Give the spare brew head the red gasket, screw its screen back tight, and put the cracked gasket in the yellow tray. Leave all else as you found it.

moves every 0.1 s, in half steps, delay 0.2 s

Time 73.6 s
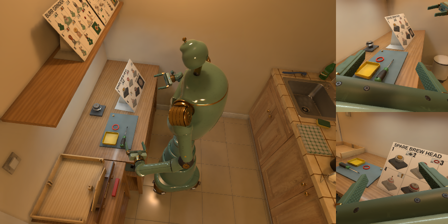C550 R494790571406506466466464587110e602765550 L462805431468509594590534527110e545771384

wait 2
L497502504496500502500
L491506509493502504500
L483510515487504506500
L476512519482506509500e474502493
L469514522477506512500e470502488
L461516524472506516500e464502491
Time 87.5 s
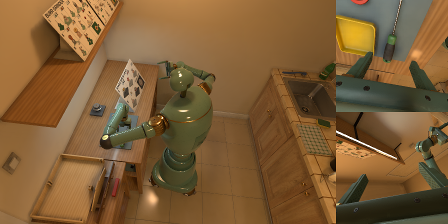C550 R499755566418484445519583447110e613785588 L437829467498597474600500491080e426769410

hold
hold
hold
L500510500500500500480
L499524502
L496544502
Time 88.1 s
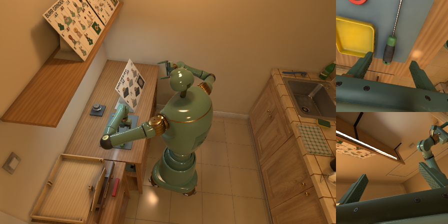C550 R499755566418484445519583447110e613785588 L437830467498597474600500491080e426770410

L494558501
L496562499500498500500
L497558500
L499548502
L500538500
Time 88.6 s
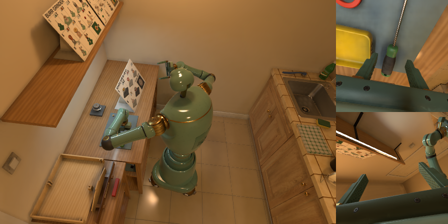C550 R499755566418484445519583447110e613785588 L435843467498596474600500492060e427775411

L500524500
L500514500
L501506498
L501502498500500500460
L501500498500500500460
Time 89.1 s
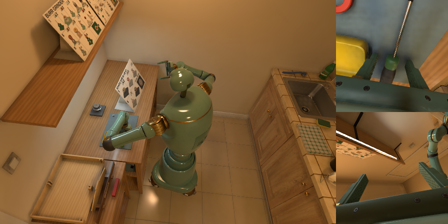C550 R499755566418484445519583447110e613785588 L435851467498596474600500492060e428780412

L500500500500500500460
L500498500500500500469
L500496500
L500486500
R500500497501500498460 L502468501500498500500
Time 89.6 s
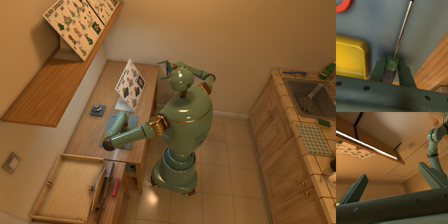C550 R499755566418484445519583447110e613785588 L435851467498596474600500492027e428780412

R488500490505502497460 L499442514498486496500
R471504479513502493463 L493420531493470492500
R446510462527504486500e453464529 L490412554486448486500
R426514448538508479500e427442539 L489412574482430481500
R414514441543510476500e409422542 L489414586480420476500
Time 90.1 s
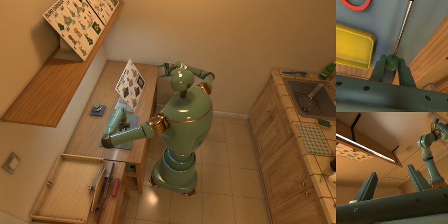C550 R493756561416494445523587456065e608781592 L434836473510595470599494514027e425775418

R411516438545510472500e397410538 L488414588480418476500
R409516437548510472500 L488412591480416476500
R406516435551510472500 L486410597480414476500e497476580
R403516435551510472500 L485408601479412475500e501474575
R404516438548512472500 L483406604479412475500e506478572
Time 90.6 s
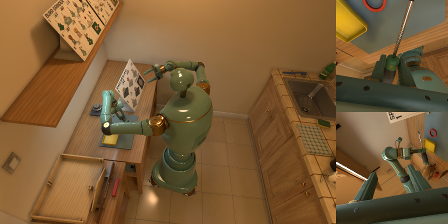C550 R471761547416531456540591487065e586765599 L431815494548584475566485574027e422772436

R413518445542510477500 L481408603480412476500e510486564
R427520457532508482500 L481412600481414479500
R450520473519506489500 L485430583484430482500
R470516486 L489452558490452487500
R485510496 L493476531495474493500
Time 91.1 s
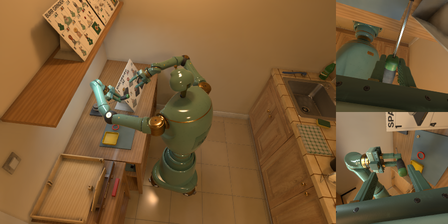C550 R449766533422559478557581515065e550744591 L426791521572569509491496600027e424766455

L497492510498488499500
L499498502
hold
hold
hold
